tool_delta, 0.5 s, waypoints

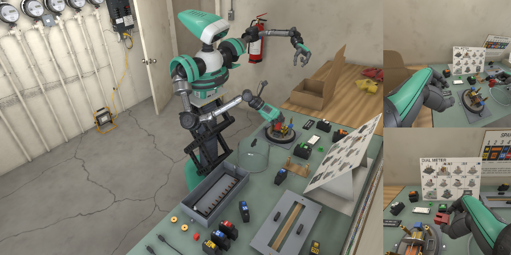R 392 718 1058, 51 80 31, 54 -2 -84, 9, tips 15 29 124, 15 63 125, 7 45 63, -10 43 56, -22 42 51. L 595 567 1408, -46 70 -54, -77 -1 64, 15, tips 15 -26 125, 15 -68 126, 6 -43 74, -10 -40 66, -21 -39 59. Base. Camera 912, -5 57 82, 100 9 0

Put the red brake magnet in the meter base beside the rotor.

R510460556520501475491t502517495i503483494m500500500r500500500l501499501 L500500500500500500501t500500500i500500500m500500499r500500500l500500500 B500500500
